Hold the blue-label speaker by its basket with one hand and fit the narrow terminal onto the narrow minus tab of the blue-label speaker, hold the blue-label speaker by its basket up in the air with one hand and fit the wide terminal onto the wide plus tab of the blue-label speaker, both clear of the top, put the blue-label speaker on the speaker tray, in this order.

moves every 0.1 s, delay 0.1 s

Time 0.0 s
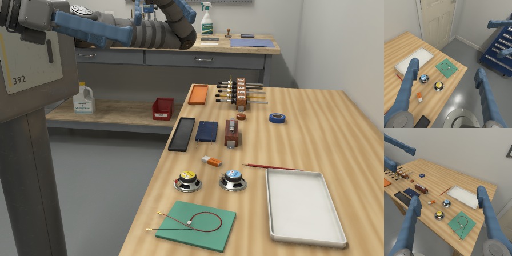C523 R465526428584533544551482416124e380565349 L485523481533551421407501462124e492548585

hold
R504505502500501501500 L502503500500502500500
R510513506499501503500 L505507501501506500500
R517523510499502505500 L510513503501511501500
R523531514499503507500 L513518504501515501500
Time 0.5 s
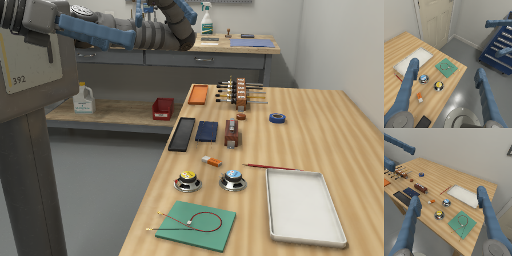C523 R467530429583535543551483416124e382565350 L486525481528552419405501468124e490551586

R529538517499504509500 L516522505501518501500
R534543520498505511495 L518525506501521501497
R536546522498506512500 L520527507501522501500
R537546523498506512492 L520528507501523501497
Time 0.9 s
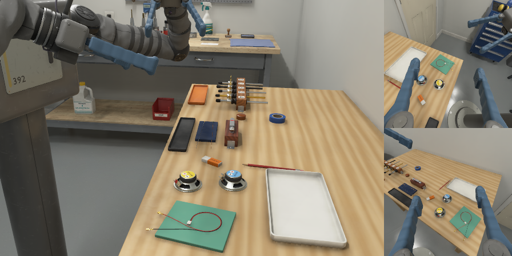C523 R478543435580546538548487413119e393566354 L492533483508554416400500490121e484562591

R537547523498506512500 L520528507501523501500
R538547523497505511493 L520529507502524501496e498510497
R538547523497505511500 L520529507502524501500
R537547523498505512493e535500525 L520528507502523501496
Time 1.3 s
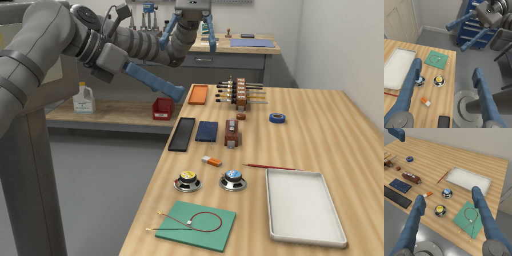C523 R491559443576557532544491411104e406567361 L499542485484555418402498518114e483566591

R537548523498506512500e533489520 L521528508502523501500
R537548522498506512492e532483519 L521528508502523501497
R536549521498506511500e531483520 L521528508501523501500
R535551520498506511493e530485523 L520528508501523500496
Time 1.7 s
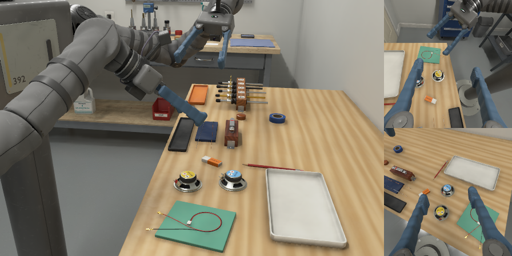C523 R504576450569568526539495408089e417563369 L506552488461556427410496544107e486564587

R534552520498505511500e530485525 L520528508502523500500
R534554519498505511493e529489529 L521528509502523500497
R532552517498505511500e527492530 L520526508502522500500
R529550515499505510500e524495530 L518524508502521500500
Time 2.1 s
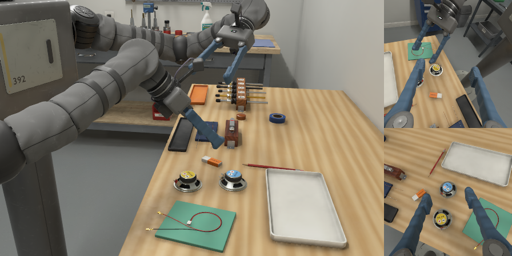C523 R515594457560577520534498406075e427559378 L513562490443556441426494567100e492558579

R524542512499504508500 L515520507502518500500
R518536509499503507500 L513516505502514500500
R512524506500502505500 L509511504501509500500
R506513504
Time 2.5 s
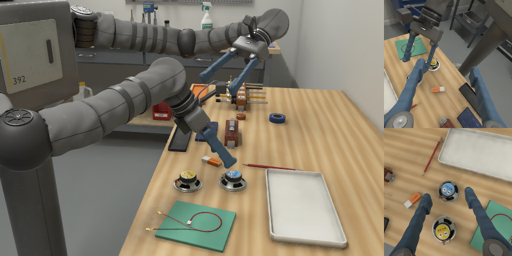C523 R522607460554583517530500405075e433560386 L517567492432557453439493579100e497551572

hold
hold
hold
R506511502500500500495
R512520503500501500489
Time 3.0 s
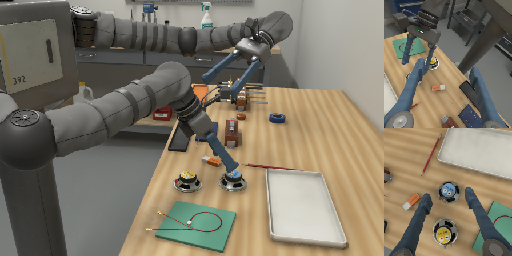C523 R523608461553583517530500405075e433561387 L518568492432557454440493580100e497551571

R515526505e505508514
R515524505500500499494e506502512
R513520504
R510517503
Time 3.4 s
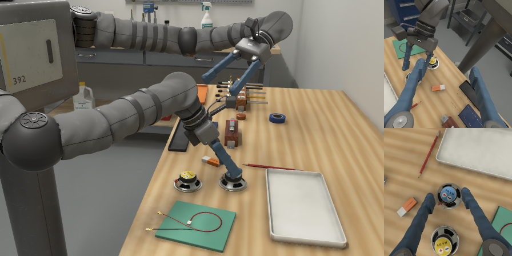C523 R528616462553583517530500404060e435562391 L518568492432557454440493580100e497551571

R508513503500500500500
R506510502
hold
hold
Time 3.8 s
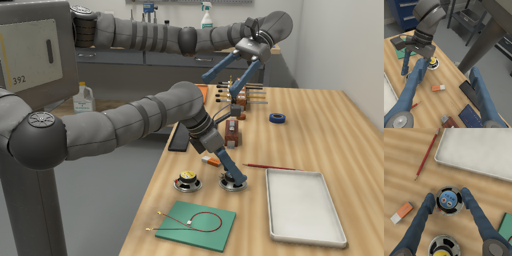C523 R530620463553583517530500405060e436564394 L518568492432557454440493580100e497551571

hold
R500500500500500500460
R500500500500500500460
R500500500500500500460
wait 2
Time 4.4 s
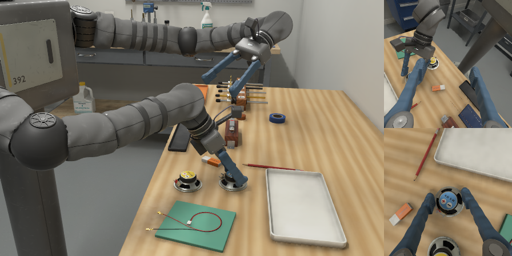C523 R531621463553583517530500405049e436564394 L518568492432557454440493580100e497551571

R500500500500500500460
R500500500500500500490
R500500500500500500490
R500500500500500500490
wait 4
R500490500
R500480501500499500500 L500501499
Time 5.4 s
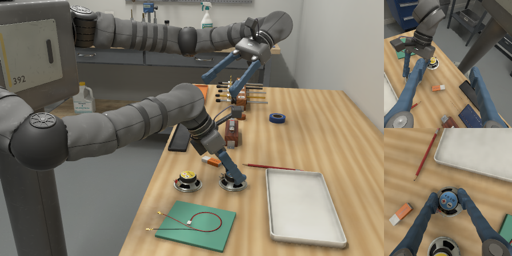C523 R531621463553583517530500405043e436564394 L518568492432557454440493580100e497551571

R496467502500494500500 L499503498499502500500
R490461504500489501500 L498506496499503500500
R482455507500484501500 L497508495499504501500
R475452510501480501500 L497509494498505501500
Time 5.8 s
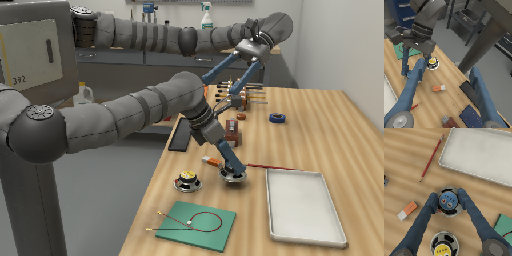C523 R529610464552583520537500407043e436557390 L517569492431557455442493581100e498551570

R468451513501479501500 L497509495498505501500
R464451515501478502500 L498508495498505500500
R461452518501478502500 L497508494499505500500
R460453519501478502500 L497508494499505500500
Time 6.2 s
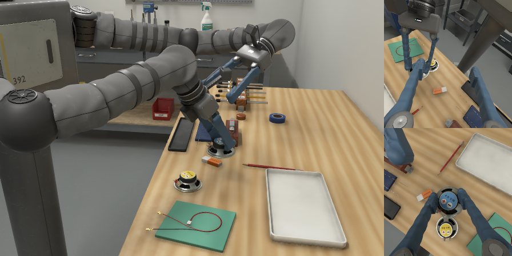C523 R518594468545583533558501418043e434548384 L516572490428555458447495584100e498552567

R461455520501478502500 L497509494498505500500
R464458520500478502500 L497509495498505500500
R471464521501477502500 L497509495498505501500
R479469521501477501500 L497509494499504501500
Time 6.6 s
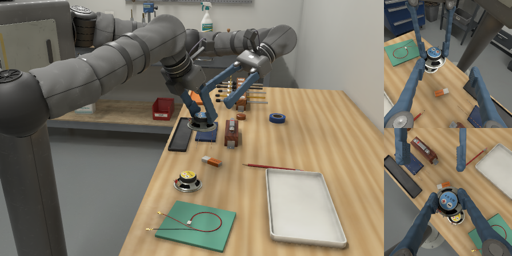C523 R506579475534584543576502435043e434540382 L515575488425554461452496588100e499552564

R491478519501478501500 L498508494498504501500
R501485517501480501500 L498508495498504500500
R504492512501486501500 L498506497499503500500
R504496506 L499503498
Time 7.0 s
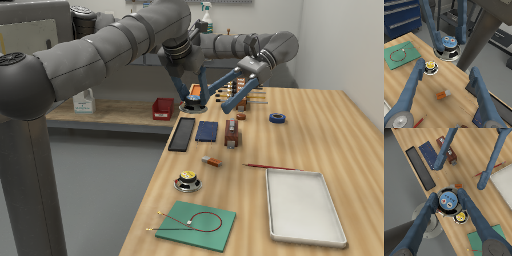C523 R503572481521584551590504457043e437536387 L514578486423552464456498590100e500552561

R501498502
hold
hold
L490499496500500500496
